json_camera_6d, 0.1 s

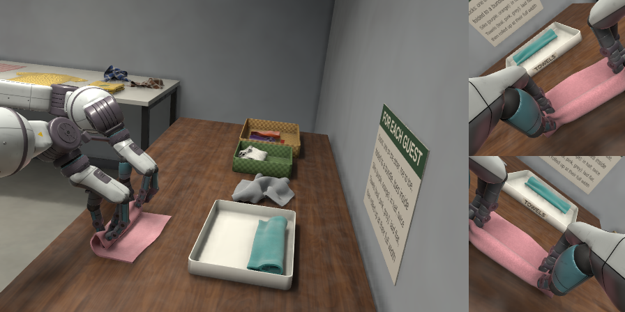R -302 179 1063, -10 94 34, 99 13 -5, 5, tips 22 37 155, 30 62 155, 6 63 154. L -272 122 1231, -11 94 32, -97 -18 18, 4, tips 22 -41 155, 31 -66 155, 6 -65 155. Base. Camera 1402, 9 -94 -33
{"right": {"position": [-0.302, 0.179, 1.063], "rotation": [0.095, -0.329, 0.939, 0.990, 0.128, -0.055], "gripper": 0.005, "thumb": [0.022, 0.037, 0.155], "index": [0.030, 0.062, 0.155], "middle": [0.006, 0.063, 0.154]}, "left": {"position": [-0.272, 0.122, 1.231], "rotation": [-0.227, 0.294, -0.929, -0.968, -0.176, 0.181], "gripper": 0.004, "thumb": [0.022, -0.041, 0.155], "index": [0.031, -0.066, 0.155], "middle": [0.006, -0.065, 0.155]}, "base": [0.000, 0.000, 0.000]}

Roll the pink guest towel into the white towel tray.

{"right": {"position": [-0.294, 0.175, 1.060], "rotation": [0.096, -0.337, 0.936, 0.976, 0.218, -0.022], "gripper": 0.000, "thumb": [0.023, 0.058, 0.149], "index": [0.029, 0.052, 0.151], "middle": [0.006, 0.058, 0.152]}, "left": {"position": [-0.265, 0.118, 1.228], "rotation": [-0.224, 0.278, -0.934, -0.953, -0.262, 0.150], "gripper": 0.000, "thumb": [0.023, -0.059, 0.149], "index": [0.029, -0.056, 0.152], "middle": [0.006, -0.060, 0.153]}, "base": [0.000, 0.000, 0.000]}
